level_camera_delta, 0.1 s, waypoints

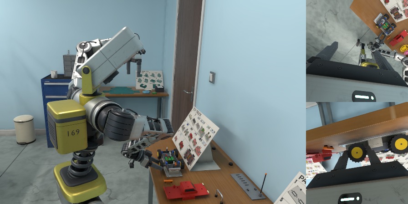R 62 677 1092, 86 50 13, -16 0 99, 54. L -114 203 1350, 0 100 0, 58 0 -81, 110. Base. Camera 721, 1 27 96, 100 -4 0

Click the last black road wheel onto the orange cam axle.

R509500502500501501490 L500500500 B500500500
